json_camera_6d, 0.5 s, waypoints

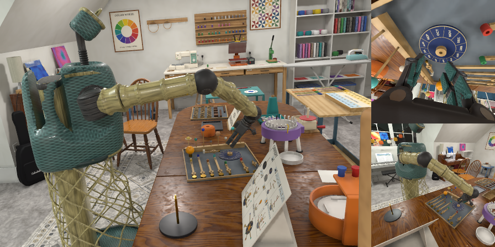R 283 109 1820, -45 73 51, -43 33 -84, 50. Base. Camera 1560, -8 -94 -32
{"arm": {"position": [0.283, 0.109, 1.820], "rotation": [0.783, 0.598, -0.171, -0.433, 0.326, -0.841], "gripper": 0.050}, "base": [0.000, 0.000, 0.000]}

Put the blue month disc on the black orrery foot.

{"arm": {"position": [0.258, 0.125, 1.821], "rotation": [0.788, 0.593, -0.162, -0.423, 0.332, -0.843], "gripper": 0.050}, "base": [0.000, 0.000, -0.001]}
